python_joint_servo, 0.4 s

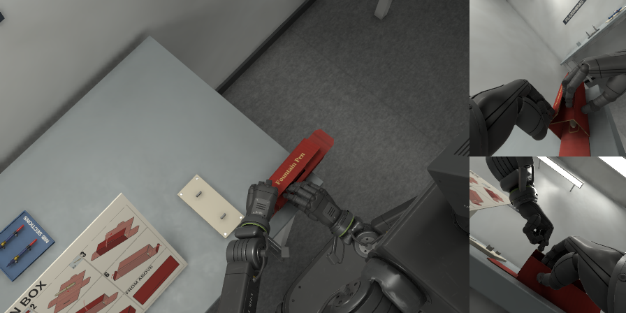R joints -7 12 -67 86 -115 -66 120, 337 50 39, 89 18 -41, 42 1 91, 18, tips 13 24 104, 18 54 106, 3 55 106, -10 54 102, -23 51 92. L joints 19 58 -63 117 -108 9 148, 374 77 66, 23 -44 -87, -40 77 -49, 0, tips 17 -37 67, 14 -40 105, 5 -37 62, -9 -34 56, -19 -33 50. Torso joints 784. Base. Camera 162 405 1467, 23 -23 -95, -74 -68 -1
right.servo_j([-0.127, 0.204, -1.171, 1.501, -2.013, -1.152, 2.088])
right.gripper.move(0.018)
right.move_thumb(0.013, 0.024, 0.104)
right.move_index(0.018, 0.054, 0.106)
right.move_middle(0.003, 0.055, 0.106)
right.move_ring(-0.010, 0.054, 0.102)
right.move_little(-0.023, 0.051, 0.092)
left.servo_j([0.328, 1.004, -1.102, 2.048, -1.881, 0.159, 2.592])
left.gripper.move(0.000)
left.move_thumb(0.017, -0.037, 0.067)
left.move_index(0.014, -0.040, 0.105)
left.move_middle(0.005, -0.037, 0.062)
left.move_ring(-0.009, -0.034, 0.056)
left.move_little(-0.019, -0.033, 0.050)
torso.move(0.784)
base.move(0.000, 0.000, 0.000)

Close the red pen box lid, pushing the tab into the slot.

right.servo_j([-0.126, 0.204, -1.171, 1.498, -2.012, -1.152, 2.090])
right.gripper.move(0.017)
right.move_thumb(0.013, 0.025, 0.105)
right.move_middle(0.003, 0.053, 0.105)
right.move_ring(-0.010, 0.053, 0.102)
left.servo_j([0.320, 1.004, -1.090, 2.054, -1.893, 0.167, 2.603])
left.move_index(0.014, -0.039, 0.104)
